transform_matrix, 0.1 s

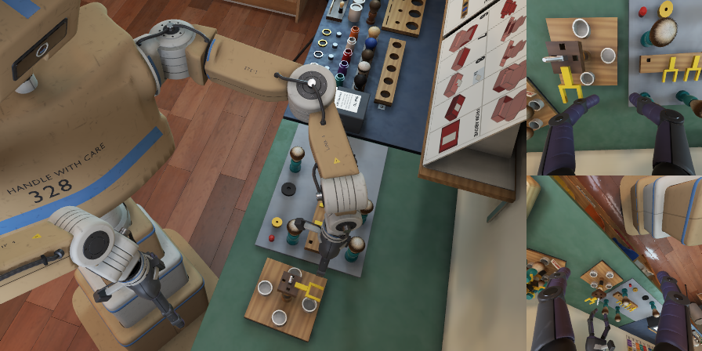R 325 2 272, 6 21 -98, -97 25 0, 126, tips 0 -74 146, 0 74 147. L 466 338 155, -1 -1 -100, -49 87 -1, 44, tips 0 31 146, 0 -30 146. Base. Camera 661 -63 1151, -39 38 -84, 66 75 2
right matrix: -0.242 -0.969 0.057 0.325 -0.945 0.249 0.212 0.002 -0.219 -0.002 -0.976 0.272; gripper: 0.126; thumb: 0.000 -0.074 0.146; index: 0.000 0.074 0.147
left matrix: -0.869 -0.495 -0.008 0.466 -0.495 0.869 -0.011 0.338 0.012 -0.005 -1.000 0.155; gripper: 0.044; thumb: 0.000 0.031 0.146; index: 0.000 -0.030 0.146
base: 0.000 0.000 0.000

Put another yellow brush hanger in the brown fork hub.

right matrix: -0.243 -0.968 0.057 0.325 -0.945 0.249 0.211 0.002 -0.219 -0.002 -0.976 0.273
left matrix: -0.865 -0.502 -0.011 0.440 -0.502 0.865 -0.004 0.383 0.011 0.002 -1.000 0.138; gripper: 0.045
